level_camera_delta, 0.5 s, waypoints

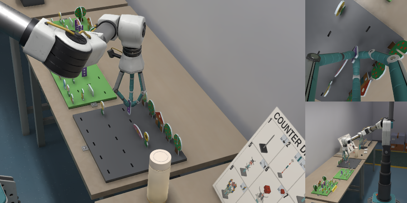R -19 1053 1377, 0 100 1, 88 0 47, 0, tips 0 -9 199, 4 3 199, -4 3 199. Base. Camera 1124, 3 60 80, 100 -5 0

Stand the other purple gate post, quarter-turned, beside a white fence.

R434471581500431500543t500526488i466480480m532480479
